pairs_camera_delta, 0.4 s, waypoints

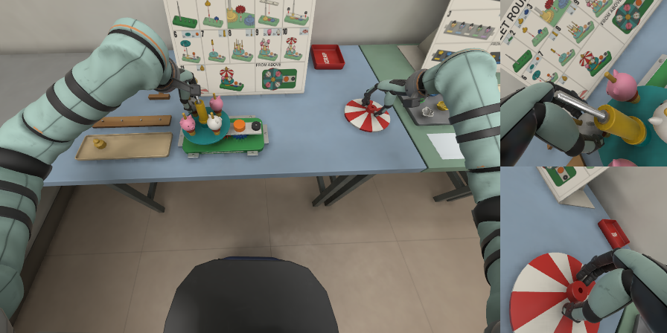R 377 -182 552, 0 46 89, -36 -82 43, 36, tips 13 15 105, 20 64 105, 5 64 105. L -153 -166 467, -3 47 88, -9 88 -47, 28, tips 14 -18 104, 20 -58 105, 5 -58 105. Base. Head 1 46. Camera 439, -1 -47 -89

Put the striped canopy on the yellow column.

R: position x=+0 y=+0 z=+0 grip=-12 thumb thumb_x=+0 thumb_y=+6 thumb_z=+0 index index_x=+0 index_y=-7 index_z=+0 middle middle_x=+0 middle_y=-7 middle_z=+0 | L: position x=+0 y=+0 z=+0 grip=+3 thumb thumb_x=+0 thumb_y=+1 thumb_z=+0 index index_x=+0 index_y=-2 index_z=+0 middle middle_x=+0 middle_y=-2 middle_z=+0 | base forward=+0 left=+0 turn_left=+0.0
